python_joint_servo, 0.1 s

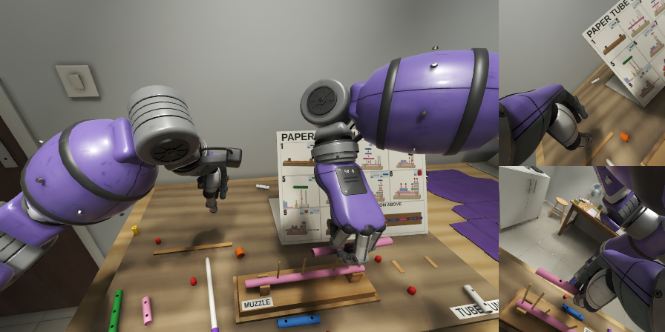R joints 143 26 -109 92 137 -107 -132, 416 -112 187, 0 -1 -100, -97 -26 0, 8, tips 15 34 124, 24 56 126, 7 58 125, -10 42 56. L joints 97 39 -48 124 51 -108 61, 502 123 185, 0 0 -100, -100 1 0, 27, tips 15 -26 124, 23 -68 126, 6 -68 125, -10 -40 66. Torso joints 371. Base. Head 7 30. Camera 193 12 455, 86 11 -50, 13 -99 0
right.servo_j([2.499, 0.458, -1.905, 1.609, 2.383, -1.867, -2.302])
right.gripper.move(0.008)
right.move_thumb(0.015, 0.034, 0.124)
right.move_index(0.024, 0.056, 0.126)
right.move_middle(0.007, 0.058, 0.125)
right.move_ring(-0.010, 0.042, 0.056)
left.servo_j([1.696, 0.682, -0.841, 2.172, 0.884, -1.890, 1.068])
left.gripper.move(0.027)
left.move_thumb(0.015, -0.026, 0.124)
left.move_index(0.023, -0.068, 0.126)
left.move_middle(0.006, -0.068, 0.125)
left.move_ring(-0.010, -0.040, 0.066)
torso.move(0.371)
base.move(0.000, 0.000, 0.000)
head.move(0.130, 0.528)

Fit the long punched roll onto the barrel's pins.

right.servo_j([2.478, 0.291, -1.874, 1.493, 2.434, -1.840, -2.252])
right.gripper.move(0.000)
right.move_thumb(0.017, 0.048, 0.120)
right.move_index(0.022, 0.049, 0.123)
right.move_middle(0.006, 0.052, 0.122)
left.servo_j([1.694, 0.682, -0.841, 2.172, 0.883, -1.888, 1.068])
left.move_thumb(0.015, -0.026, 0.125)
left.move_middle(0.006, -0.067, 0.125)
left.move_ring(-0.010, -0.041, 0.066)
